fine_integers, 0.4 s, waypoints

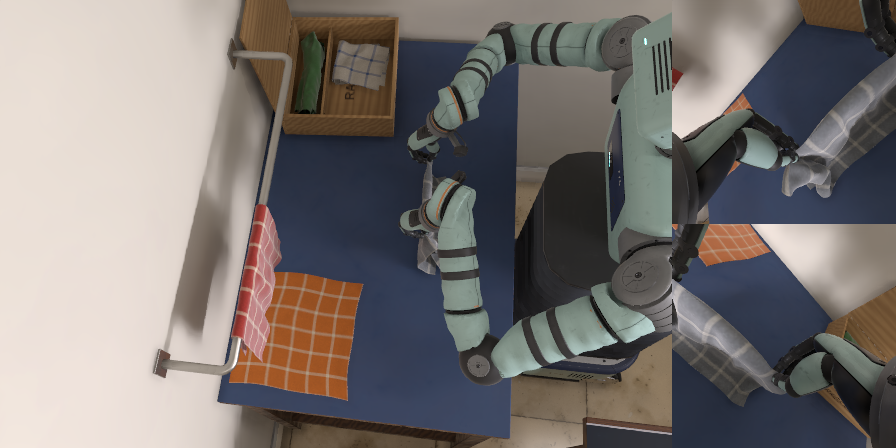R 442 -106 124, -26 3 -96, 97 1 -26, 0, tips 13 36 102, 18 47 104, 3 45 104. L 444 69 125, -25 -3 -97, -97 0 25, 0, tips 13 -33 105, 21 -41 105, 4 -41 105. Base. Camera 453 565 1364, 13 -37 -92, -99 -12 -9
44194,-10605,12354,-20633,-20692,2418,0,1337,3649,10224,1787,4708,10430,341,4526,10376,44379,6925,12518,20710,-20714,-2347,0,1335,-3280,10499,2114,-4075,10508,365,-4080,10536,0,0,0

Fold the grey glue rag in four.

47181,-10604,10136,-20311,-20376,2976,46,1442,4301,10012,1689,4121,10236,353,4351,10289,47300,6945,10303,20433,-20246,-2979,48,1451,-4951,9849,1671,-3075,10044,396,-3622,10297,0,-1,0
